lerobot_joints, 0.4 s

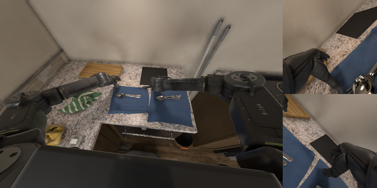R joints 82 23 -110 95 29 -60 94, 577 -29 1014, 15 2 -99, 98 9 15, 37, tips 12 15 104, 17 64 105, 3 64 105, -10 65 102, -23 66 92. L joints 57 52 -78 94 34 -46 54, 592 241 987, 10 -1 -99, -99 10 -10, 81, tips 12 10 103, 18 -88 105, 4 -88 105, -11 -88 102, -23 -86 87. Torso joints 882. Base. Head 6 54. Camera 127 8 1542, 58 6 -81, 10 -100 0
{"right_j1.pos": 82.2, "right_j2.pos": 23.1, "right_j3.pos": -110.5, "right_j4.pos": 95.3, "right_j5.pos": 29.4, "right_j6.pos": -60.4, "right_j7.pos": 93.6, "right_grip.pos": 46, "right_thumb_x.pos": 12.1, "right_thumb_y.pos": 14.9, "right_thumb_z.pos": 104.5, "right_index_x.pos": 17.4, "right_index_y.pos": 64.3, "right_index_z.pos": 105.0, "right_middle_x.pos": 3.3, "right_middle_y.pos": 64.3, "right_middle_z.pos": 105.0, "right_ring_x.pos": -10.4, "right_ring_y.pos": 64.5, "right_ring_z.pos": 102.4, "right_little_x.pos": -22.8, "right_little_y.pos": 66.5, "right_little_z.pos": 91.9, "left_j1.pos": 56.6, "left_j2.pos": 52.1, "left_j3.pos": -78.0, "left_j4.pos": 94.2, "left_j5.pos": 33.9, "left_j6.pos": -45.5, "left_j7.pos": 54.2, "left_grip.pos": 100, "left_thumb_x.pos": 12.4, "left_thumb_y.pos": 9.6, "left_thumb_z.pos": 103.4, "left_index_x.pos": 17.5, "left_index_y.pos": -87.8, "left_index_z.pos": 104.7, "left_middle_x.pos": 3.5, "left_middle_y.pos": -87.7, "left_middle_z.pos": 105.5, "left_ring_x.pos": -10.5, "left_ring_y.pos": -88.4, "left_ring_z.pos": 102.4, "left_little_x.pos": -23.5, "left_little_y.pos": -86.2, "left_little_z.pos": 86.7, "t1.pos": 882.0, "forward.pos": 0.0, "left.pos": 0.0, "turn_left.pos": 0.0, "pan.pos": 5.7, "tilt.pos": 54.3}

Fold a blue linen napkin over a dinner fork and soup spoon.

{"right_j1.pos": 81.6, "right_j2.pos": 20.8, "right_j3.pos": -110.1, "right_j4.pos": 91.6, "right_j5.pos": 31.4, "right_j6.pos": -59.2, "right_j7.pos": 92.0, "right_grip.pos": 44, "right_thumb_x.pos": 12.7, "right_thumb_y.pos": 16.2, "right_thumb_z.pos": 104.5, "right_index_x.pos": 17.4, "right_index_y.pos": 63.3, "right_index_z.pos": 105.0, "right_middle_x.pos": 3.3, "right_middle_y.pos": 63.6, "right_middle_z.pos": 104.8, "right_ring_x.pos": -10.4, "right_ring_y.pos": 63.9, "right_ring_z.pos": 102.4, "right_little_x.pos": -22.8, "right_little_y.pos": 65.5, "right_little_z.pos": 91.9, "left_j1.pos": 57.0, "left_j2.pos": 51.5, "left_j3.pos": -78.2, "left_j4.pos": 92.7, "left_j5.pos": 35.0, "left_j6.pos": -45.7, "left_j7.pos": 53.2, "left_grip.pos": 88, "left_thumb_x.pos": 12.4, "left_thumb_y.pos": 0.6, "left_thumb_z.pos": 105.4, "left_index_x.pos": 17.5, "left_index_y.pos": -80.4, "left_index_z.pos": 106.2, "left_middle_x.pos": 3.5, "left_middle_y.pos": -79.6, "left_middle_z.pos": 105.4, "left_ring_x.pos": -10.5, "left_ring_y.pos": -82.1, "left_ring_z.pos": 102.4, "left_little_x.pos": -23.4, "left_little_y.pos": -81.6, "left_little_z.pos": 89.0, "t1.pos": 882.0, "forward.pos": -0.1, "left.pos": 0.0, "turn_left.pos": 0.0, "pan.pos": 5.7, "tilt.pos": 54.3}
